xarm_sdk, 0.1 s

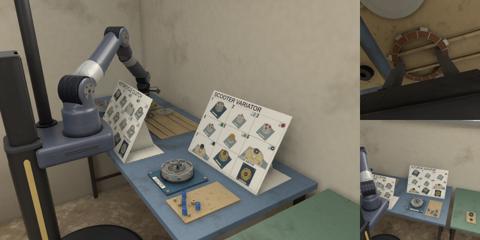R 493 353 26, 0 0 -100, 2 -100 0, 65. Base. Camera -159 -1182 639, 47 80 -37, 86 -51 -2
arm.set_servo_cartesian([493.1, 352.9, 25.5, -179.9, 0.2, 1.0])
arm.set_gripper_position(501)
base.move(0.0, 0.0, 0.0)

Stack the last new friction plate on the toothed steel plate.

arm.set_servo_cartesian([493.0, 352.7, 33.5, -179.8, 0.2, 1.0])
arm.set_gripper_position(532)
base.move(0.0, 0.1, 0.0)
